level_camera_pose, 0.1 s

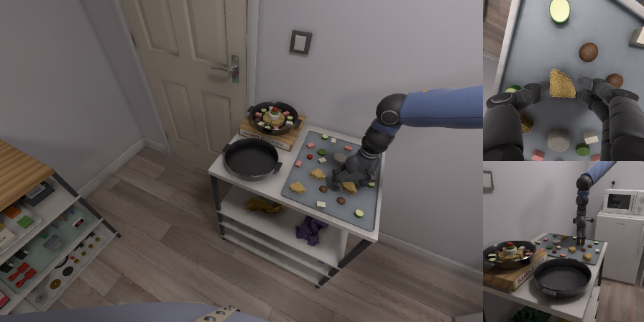R 428 710 505, 1 100 0, -100 1 7, 56, tips 0 -40 177, 15 38 178, -15 38 178. Camera 740, 0 75 67, 100 1 0
R607677376501600500400501507056t500500500i500500500m500500500

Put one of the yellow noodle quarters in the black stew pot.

R607677376501600500400501507048t500505500i500496500m500496500
